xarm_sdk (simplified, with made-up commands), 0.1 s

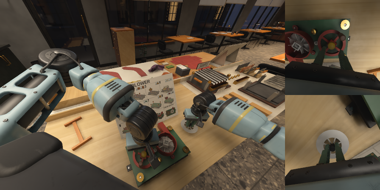R 589 -124 44, 1 0 -100, -27 96 0, 17. L 329 86 118, 0 0 -100, -52 86 0, 40. Base. Camera 184 30 560, 71 27 -65, 36 -93 0
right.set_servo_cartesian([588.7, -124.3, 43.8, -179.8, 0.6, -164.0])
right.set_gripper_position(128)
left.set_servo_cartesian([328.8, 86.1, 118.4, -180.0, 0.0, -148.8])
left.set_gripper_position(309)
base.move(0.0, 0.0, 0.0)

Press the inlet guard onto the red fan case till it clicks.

right.set_servo_cartesian([577.1, -117.2, 86.2, -180.0, 0.3, -163.5])
right.set_gripper_position(4)
left.set_servo_cartesian([348.5, 128.7, 140.3, -180.0, 0.0, -148.6])
base.move(0.0, -0.1, 0.0)
